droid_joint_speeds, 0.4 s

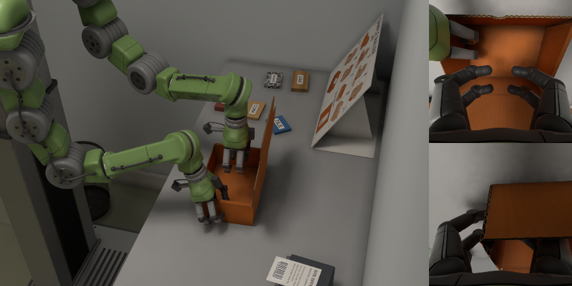R joints -17 -2 8 99 143 103 71, 511 -92 16, 36 2 -93, -5 100 0, 20, tips 19 -18 128, 18 18 128, -18 15 128, -18 -17 128. L joints -20 6 48 53 52 -134 -16, 534 23 102, 2 -4 -100, -6 100 -4, 29, tips 18 24 131, 18 -21 131, -18 -20 131, -18 20 131. Torso joints 725. Base. Camera 876 -1179 1253, -24 72 -65, 96 29 -4

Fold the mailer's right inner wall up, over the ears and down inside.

[0.00, 0.00, 0.00, 0.00, 0.00, 0.00, 0.00, 0.96, 0.000, 0.000, 0.000, 0.000, 0.000, 0.000, 0.000, 0.000, 0.000, 0.000, 0.000, 0.000, -0.11, 0.35, -0.22, -0.20, -0.06, 0.29, -0.07, 0.88, 0.000, -0.013, 0.000, 0.000, 0.015, 0.000, 0.000, 0.015, 0.000, 0.000, -0.015, 0.000, 0.000, 0.000, 0.000, 0.000]
